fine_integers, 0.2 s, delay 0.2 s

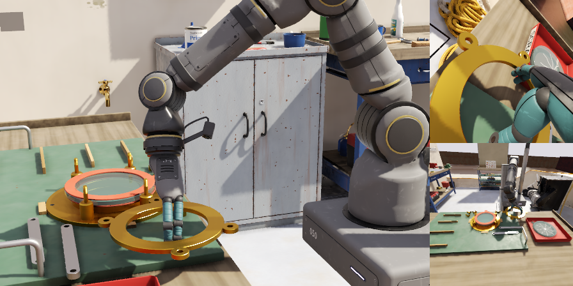R 439 -32 62, -4 -20 -98, 22 95 -20, 81, tips 2 -9 100, 17 111 90, 4 108 94. Base. Camera 645 873 476, -28 -92 -29, -95 30 -1
43878,-3160,6169,-3515,-30918,3148,8060,187,-856,10042,1682,11091,8968,373,10763,9430,0,0,0

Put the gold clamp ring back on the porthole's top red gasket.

44532,-6209,11698,-4403,-30998,3215,8060,1456,-5136,6160,2131,11557,8548,-26,13416,6725,12,-3,2
